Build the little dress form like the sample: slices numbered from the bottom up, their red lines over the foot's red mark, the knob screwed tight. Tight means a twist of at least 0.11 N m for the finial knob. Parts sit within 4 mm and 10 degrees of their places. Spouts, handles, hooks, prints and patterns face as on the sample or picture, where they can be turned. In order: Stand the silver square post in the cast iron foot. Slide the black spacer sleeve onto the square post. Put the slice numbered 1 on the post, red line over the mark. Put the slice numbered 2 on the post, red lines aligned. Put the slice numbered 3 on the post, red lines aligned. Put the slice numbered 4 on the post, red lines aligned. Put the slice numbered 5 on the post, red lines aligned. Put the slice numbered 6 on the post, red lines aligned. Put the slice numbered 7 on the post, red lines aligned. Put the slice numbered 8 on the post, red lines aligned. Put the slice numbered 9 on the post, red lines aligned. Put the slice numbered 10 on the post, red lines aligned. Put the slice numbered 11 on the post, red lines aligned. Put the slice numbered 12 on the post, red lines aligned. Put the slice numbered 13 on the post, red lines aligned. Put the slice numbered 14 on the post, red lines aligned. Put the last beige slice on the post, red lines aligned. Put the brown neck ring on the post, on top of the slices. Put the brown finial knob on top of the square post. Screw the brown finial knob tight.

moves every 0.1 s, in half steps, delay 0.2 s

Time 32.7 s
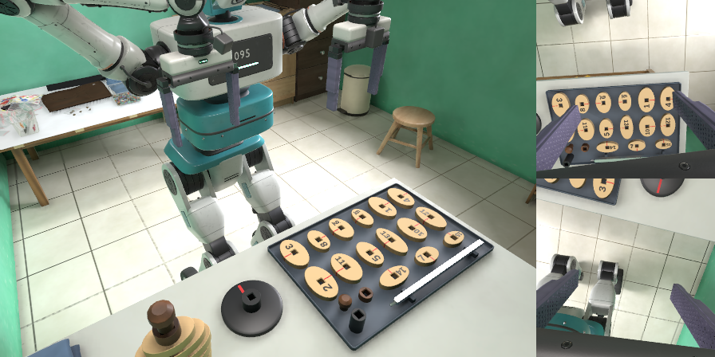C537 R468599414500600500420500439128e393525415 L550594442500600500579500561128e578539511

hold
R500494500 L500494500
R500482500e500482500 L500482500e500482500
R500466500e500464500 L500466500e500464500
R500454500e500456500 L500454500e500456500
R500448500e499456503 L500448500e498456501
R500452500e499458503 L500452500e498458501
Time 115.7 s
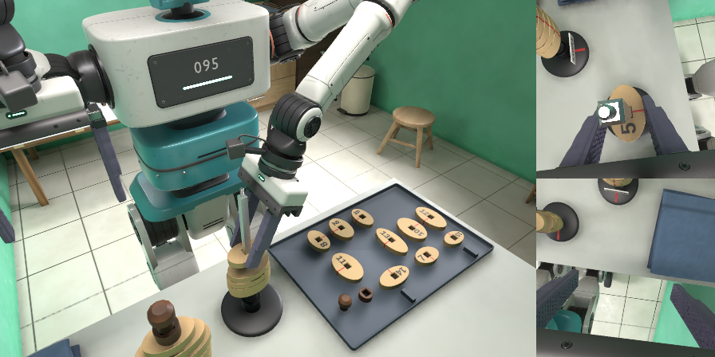C537 R433585336500600500416500445128e360523351 L489630355465591478447500585047e557525412

hold
hold
hold
hold
hold
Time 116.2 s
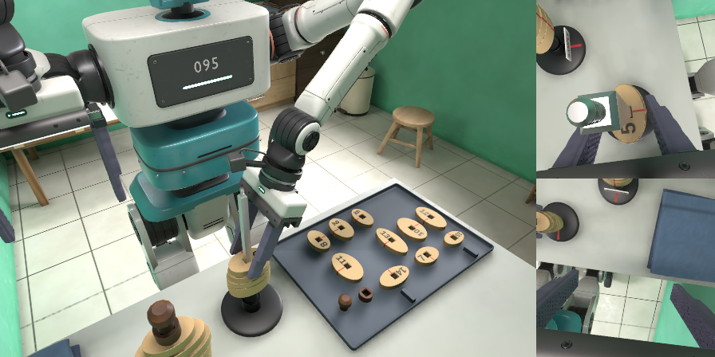C537 R433585336500600500416500445128e360523351 L489635355465591478446500584056e556526410

hold
L511492506
L526482515500500500518
L547474530
L564472543
L571490555
L572514563e566528579
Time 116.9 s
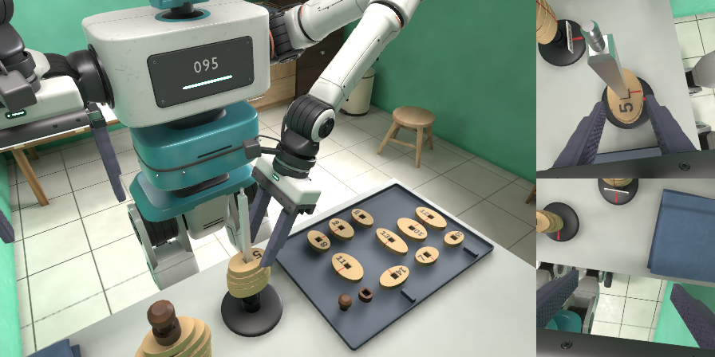C537 R433585336500600500416500445128e360523351 L496630360465591478446500584062e561525416

L571528566e575558586
L571534566e573576595
L570534564e561584604
L570534564e547586612
L571534566e530584618
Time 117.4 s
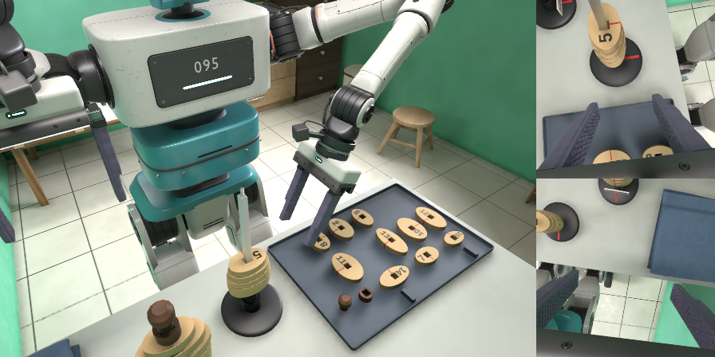C537 R433585336500600500416500445128e360523351 L516635378465591478447500584074e580536441

L571536566e515576617
L569536566e499566616
L571536566e487548608
L571534566
L570532564
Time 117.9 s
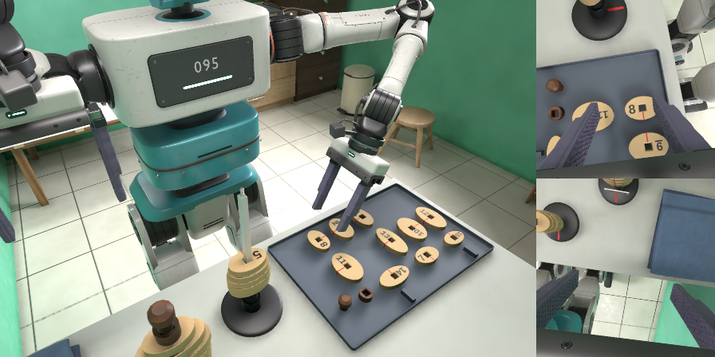C537 R433585336500600500416500445128e360523351 L535645396465591478447500585074e587558474

L568534565
L568536565
L561540557501498497500
L550542546
L531538528
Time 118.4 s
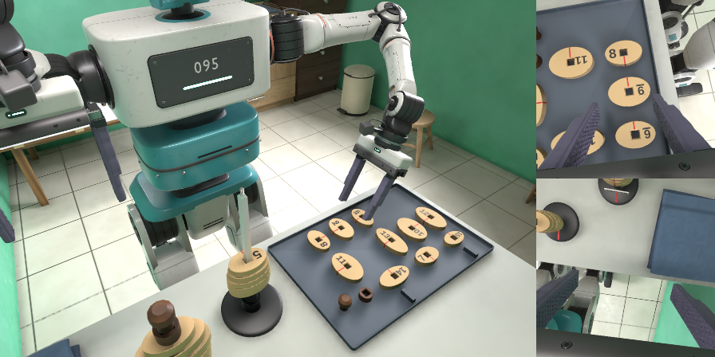C537 R433585336500600500416500445128e360523351 L555655414465591478446500584074e579565498

L513532510
L503518501
hold
L500500500500500500500
hold
